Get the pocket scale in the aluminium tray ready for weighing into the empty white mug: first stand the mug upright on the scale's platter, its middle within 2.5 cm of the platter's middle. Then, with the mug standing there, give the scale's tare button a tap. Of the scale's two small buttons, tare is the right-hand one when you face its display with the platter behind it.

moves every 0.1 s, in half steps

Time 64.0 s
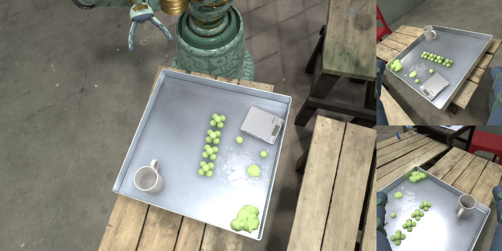C566 R462635365525535410406486469083t500451596i500549597e404652430 L583641403414528458468533589083t500550596i500451597e607684449

R499498502 L499498502
Rt500498499i500502499
Rt500491495i500509495
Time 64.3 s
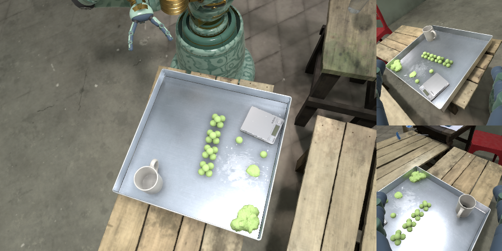C566 R462635365525535410406486469083t500449596i500550596e404652430 L583641403414528458468533589083t500550596i500451597e607684449

Rt500483489i500517489
Rt500481485i500520485
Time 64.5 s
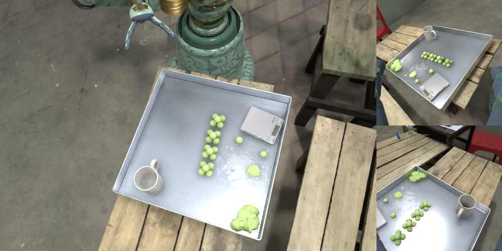C566 R462635365525535410406486469083t500438589i500560590e404652430 L583641403414528458468533589083t500550596i500451597e607684449

Rt500485488i500516487
hold
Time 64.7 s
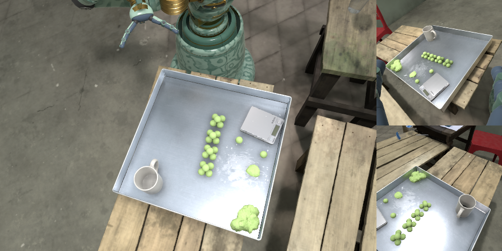C566 R462635365525535410406486469083t500430582i500568585e404652430 L583641403414528458468533589083t500550596i500451597e607684449

hold
hold
R499502502t500498498i500501499
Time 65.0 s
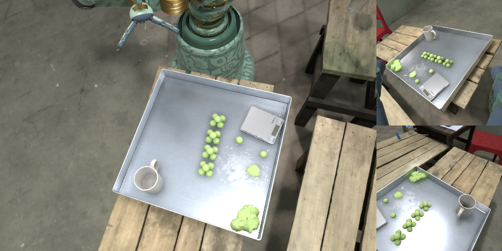C566 R462635365525535410406486469083t500429581i500571581e404652430 L583641403414528458468533589083t500550596i500451597e607684449

R496512492504502501500t500501501i500499501
R491524477510506500500t500506506i500490509
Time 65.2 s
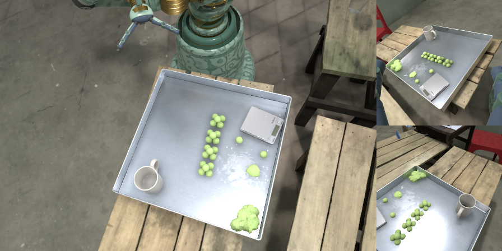C566 R462636364524536410406486469083t500428580i500571581e404652430 L583641403414528458468533589083t500550596i500451597e607684449

R485540458517508500500t500503503i500496503
R481554443523510499500t500504504i500491507
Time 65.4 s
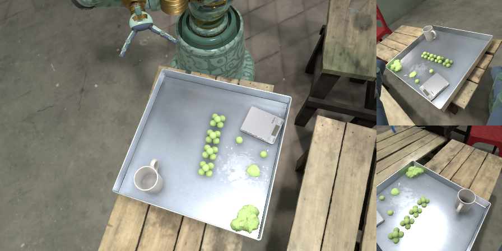C566 R460641359522541412405488471083t500432584i500566586e404652429 L583641403414528458468533589083t500550596i500451597e607684449

R478562434524512500500t500513509i500476513
R476566428524512500500t500499499i500497502
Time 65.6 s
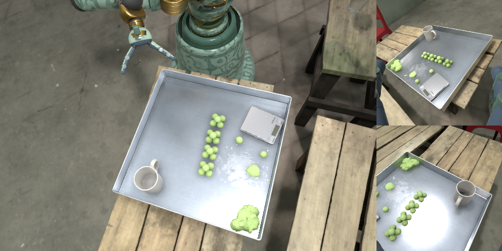C566 R458648352518549415404491475083t500436588i500559591e405651425 L583641403414528458468533589083t500550596i500451597e607684449

R476568428524512500500t500508504i500488505
R476566428524512500500t500494494i500514490
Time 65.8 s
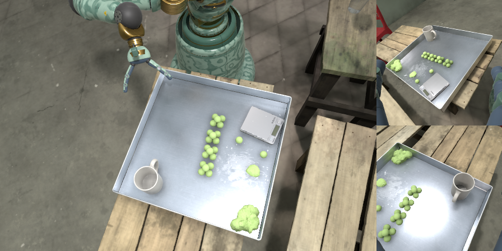C566 R456654346516555418403493477083t500436588i500555594e405651420 L583641403414528458468533589083t500550596i500451597e607684449

R476566428524512500500t500496496
R475568427524512500500
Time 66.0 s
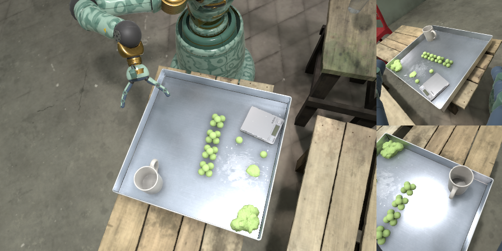C566 R453663336511565425402496482083t500435586i500562589e407652414 L583641403414528458468533589083t500550596i500451597e607684449

R475568427524512500500i500505496
R476568428526512501500
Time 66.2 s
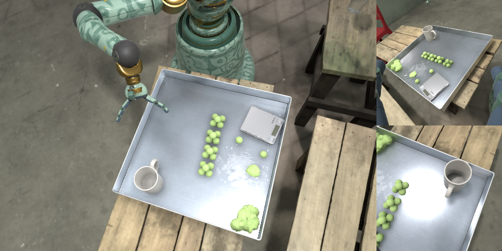C566 R450671328508571431401498486083t500433584i500567586e409656407 L583641403414528458468533589083t500550596i500451597e607684449

R477568431526512501500
R477570431524512500500
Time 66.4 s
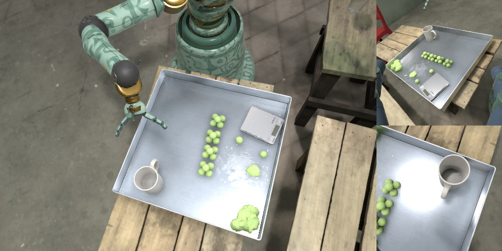C566 R447679320505578438400499490083t500433584i500567586e412661399 L583641403414528458468533589083t500550596i500451597e607684449

R479570432523512499500
R479570435524512500500
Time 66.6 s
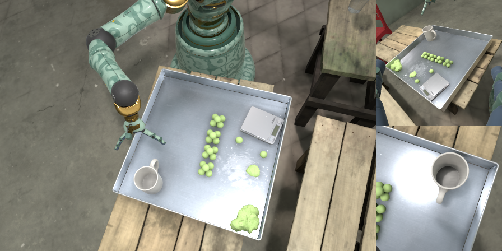C566 R445687312503584445400500495083t500433584i500567586e417667392 L583641403414528458468533589083t500550596i500451597e607684449

R481566443524512500500
R484558455523512501500
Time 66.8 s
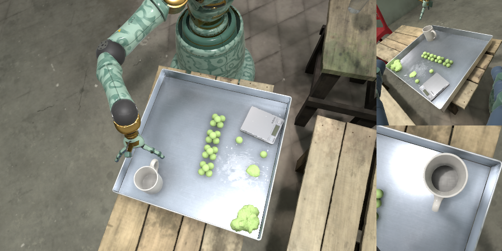C566 R442695306501589454400501499083t500433584i500567586e424671385 L583641403414528458468533589083t500550596i500451597e607684449

R488544468519510501500
R491530477512508501500
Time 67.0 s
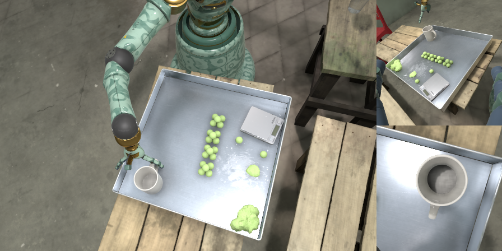C566 R441700302499592461400500503083t500433584i500567586e430673380 L583641403414528458468533589083t500550596i500451597e607684449

R495514489506504502500
hold
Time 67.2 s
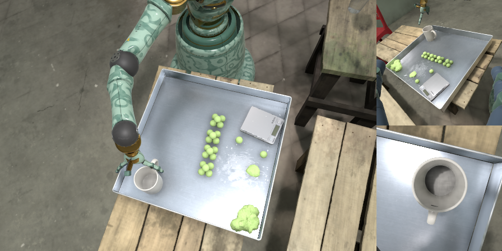C566 R441702300498593463400500505083t500433584i500567586e432674378 L583641403414528458468533589083t500550596i500451597e607684449

hold
hold
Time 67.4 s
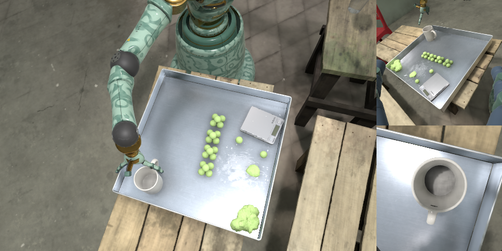C566 R441702300498593463400499505083t500433584i500567586e432674378 L583641403414528458468533589083t500550596i500451597e607684449

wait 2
R499496504
hold
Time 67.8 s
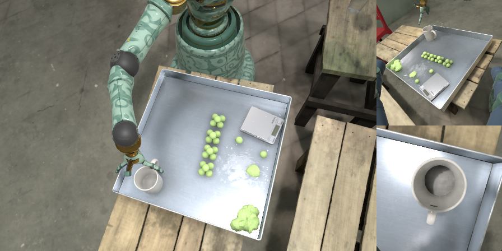C566 R441702301498593463400499505083t500433584i500567586e432674378 L583641403414528458468533589083t500550596i500451597e607684449

R499498504
hold
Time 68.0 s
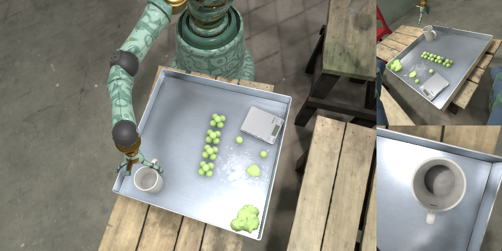C566 R440702301498593463400499505083t500433584i500567586e432674378 L583641403414528458468533589083t500550596i500451597e607684449

hold
R501512498t500505504i500495503
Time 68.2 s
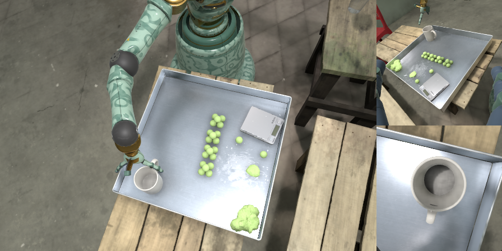C566 R440702301498593463400499505083t500433584i500567586e432674378 L583641403414528458468533589083t500550596i500451597e607684449

R502528497t500506504i500491506
R501542498t500504503i500496503e507510497
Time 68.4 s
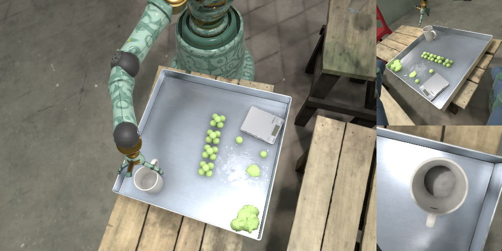C566 R441705300498593463400499505083t500437587i500562588e433675378 L583641403414528458468533589083t500550596i500451597e607684449

R500550500t500506504i500490506
R499550502t500515508i500475509
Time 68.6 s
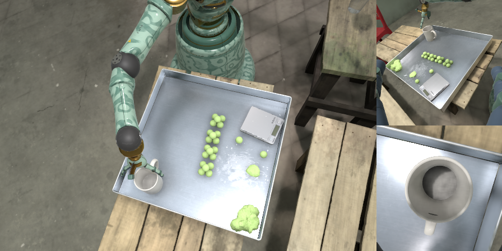C566 R441711300498593463400499505083t500439589i500559590e433676378 L583641403414528458468533589083t500550596i500451597e607684449

R501546503t500504503i500496503
R501540503t500503502i500500501
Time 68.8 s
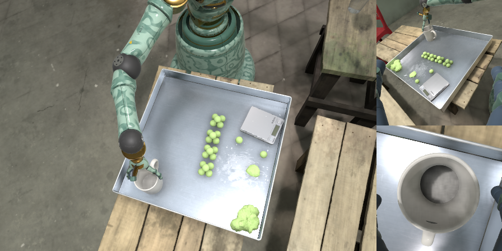C566 R440716300498593463400499505083t500447594i500547596e433678379 L583641403414528458468533589083t500550596i500451597e607684449

R502534501t500499500i500507498
R502524501
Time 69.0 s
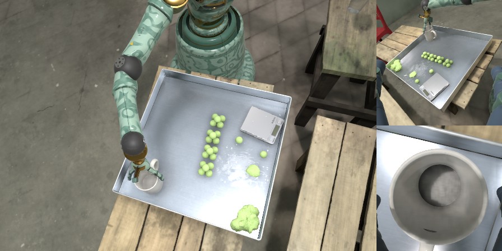C566 R441720300498593463400499505083t500446594i500552595e434680379 L583641403414528458468533589083t500550596i500451597e607684449

R501516503
hold
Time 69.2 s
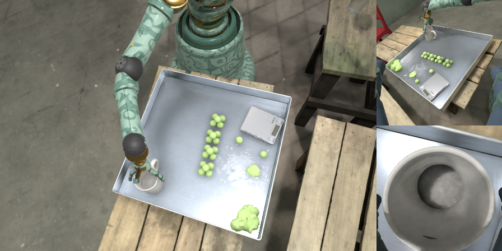C566 R441722300498593463400499505083t500446594i500553595e434680379 L583641403414528458468533589083t500550596i500451597e607684449

hold
Rt500506502i500495502
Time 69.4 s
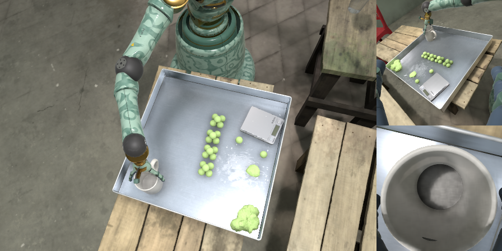C566 R441723300498593463400499505083t500446594i500553595e434681379 L583641403414528458468533589083t500550596i500451597e607684449

Rt500507503
Rt500505502i500495502
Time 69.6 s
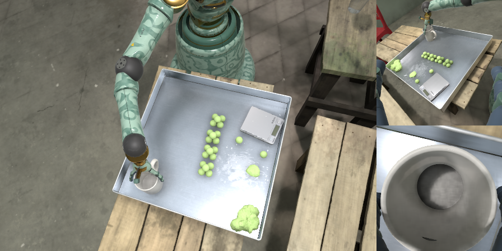C566 R441723300498593463400499505083t500451595i500550596e434680379 L583641403414528458468533589083t500550596i500451597e607684449

Rt500505501i500495501
Rt500505500i500494500
Ri500495500
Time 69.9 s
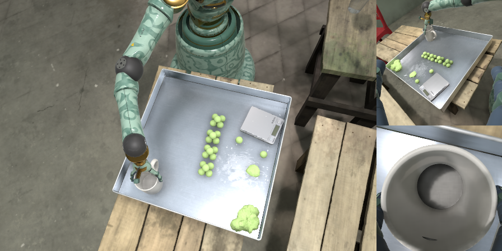C566 R441723300498593463400499505079t500455596i500545597e434680379 L583641403414528458468533589083t500550596i500451597e607684449

Rt500500501i500498501
Rt500514503i500479503
Rt500528502i500458498
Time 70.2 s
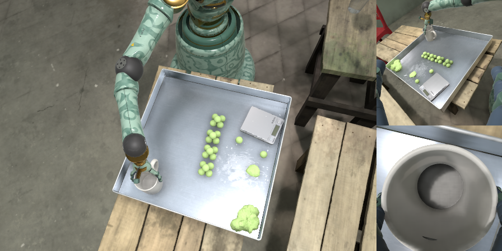C566 R441723300498593463400499505077t500456597i500543597e434680379 L583641403414528458468533589083t500550596i500451597e607684449

Rt500538497i500447489
hold
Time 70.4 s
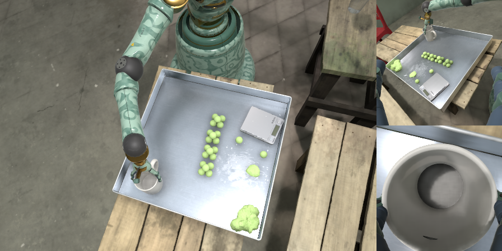C566 R441722300498593463400499505073t500458597i500541597e434680379 L583641403414528458468533589083t500550596i500451597e607684449

hold
Ri500448488
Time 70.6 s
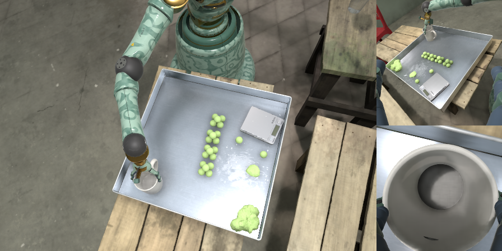C566 R441722300498593463400499505072t500459597i500542597e434680379 L583641403414528458468533589083t500550596i500451597e607684449

hold
hold
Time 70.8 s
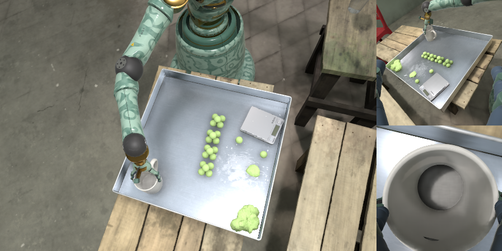C566 R441722300498593463400499505072t500459597i500542597e434680379 L583641403414528458468533589083t500550596i500451597e607684449

R502484504
R507468507
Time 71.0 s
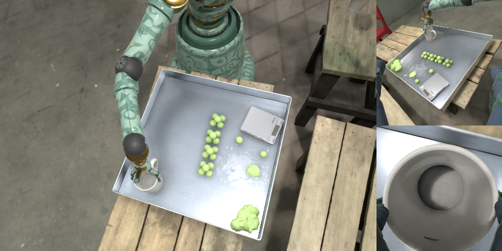C566 R441722300498593463400499505072t500459597i500542597e434680379 L583641403414528458468533589083t500550596i500451597e607684449

R524450514
R544440525501498498500
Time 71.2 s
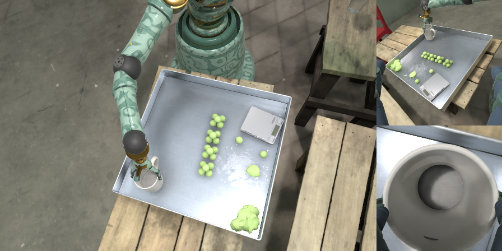C566 R442719301498593463400499505072t500459597i500542597e432679379 L583641403414528458468533589083t500550596i500451597e607684449

R564440537501490498500
R579448544498482499500
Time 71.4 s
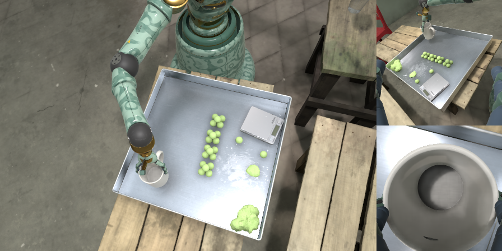C566 R450711304499593463400500501072t500458597i500542597e430677380 L583641403414528458468533589083t500550596i500451597e607684449

R588458548500480500500e497492501 L501500503
R593466549500478500500e506496495
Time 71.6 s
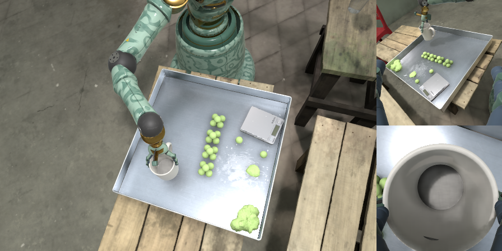C566 R459706309502593463400500494072t500458597i500542597e429676381 L583641403414528458468533589083t500550596i500451597e607684449

R596474551500478500500e514502490
R596478551500478500500
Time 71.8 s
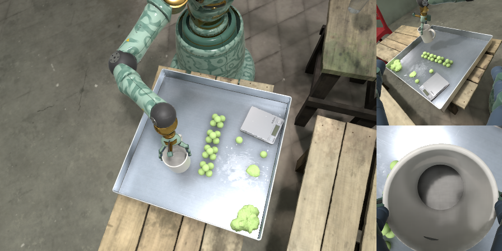C566 R470704315505593463401500485072t500458597i500542597e430676380 L583641403414528458468533589083t500550596i500451597e607684449

R596482551500476500500
R596486551501476498500
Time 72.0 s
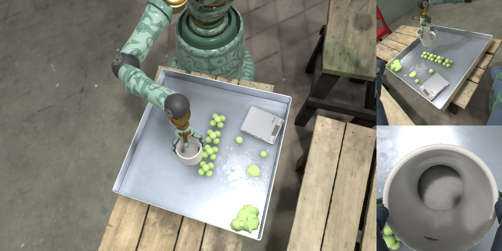C566 R480702320508593464403499477072t500458597i500542597e433677379 L583641403414528458468533589083t500550596i500451597e607684449

R596490551501478498500
R596492551500478500500
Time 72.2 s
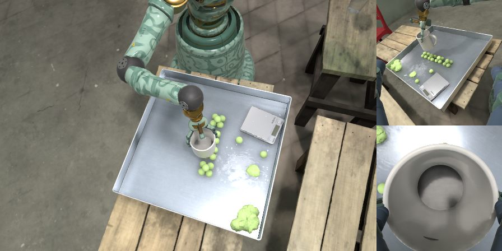C566 R491701325512593465405500468072t500458597i500542597e437679376 L583641403414528458468533589083t500550596i500451597e607684449

R596496551500478500500
R596498551500478500500e557510476
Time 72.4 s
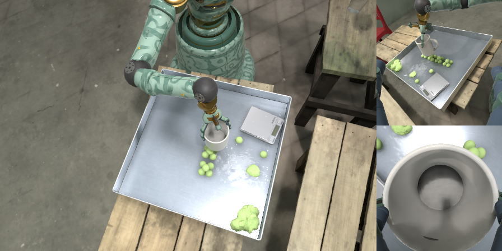C566 R502701331514593466408500461072t500458597i500542597e443681374 L583641403414528458468533589083t500550596i500451597e607684449

R594502550500478500500
R594506550500478500500
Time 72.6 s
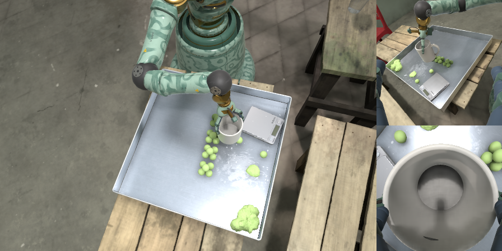C566 R512702336517593467412500453072t500458597i500542597e449682371 L583641403414528458468533589083t500550596i500451597e607684449

R594510550500478500500
R590514549500478500500
